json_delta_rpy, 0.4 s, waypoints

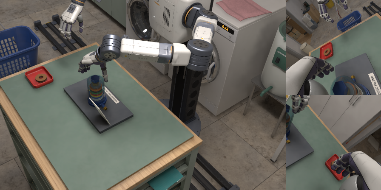R 549 -124 1115, 0 1 -100, 94 34 0, 66, tips 15 6 124, 21 87 125, 4 88 126, -12 88 122, -28 90 109. L 604 161 1102, 0 -1 -100, -27 96 -1, 90, tips 15 6 125, 21 -99 125, 4 -100 126, -13 -100 122, -28 -98 105. Base. Camera 1100 1122 2024, -44 -57 -70, -81 59 3

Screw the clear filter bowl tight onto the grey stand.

{"right": {"position": {"x": -0.2, "y": 0.2, "z": -0.1}, "rotation": {"roll": 0.1, "pitch": 0.1, "yaw": -0.6}, "thumb": {"thumb_x": 0.1, "thumb_y": -0.3, "thumb_z": 0.0}, "index": {"index_x": 0.0, "index_y": 0.4, "index_z": 0.0}, "middle": {"middle_x": -0.9, "middle_y": 0.3, "middle_z": 0.0}, "ring": {"ring_x": 0.0, "ring_y": -0.5, "ring_z": 0.0}, "little": {"little_x": 0.7, "little_y": -0.4, "little_z": -0.4}}, "left": {"position": {"x": -37.2, "y": 53.6, "z": 38.8}, "rotation": {"roll": 0.2, "pitch": 0.2, "yaw": 16.2}, "grip": 0.95, "thumb": {"thumb_x": 0.7, "thumb_y": 0.7, "thumb_z": 0.2}, "index": {"index_x": 0.0, "index_y": 0.2, "index_z": 0.0}, "middle": {"middle_x": 0.1, "middle_y": -0.1, "middle_z": 0.0}, "ring": {"ring_x": 0.1, "ring_y": 0.4, "ring_z": -0.1}, "little": {"little_x": -0.1, "little_y": -0.7, "little_z": -0.1}}, "base": {"forward": 0.0, "left": -0.1, "turn_left": 0.0}}
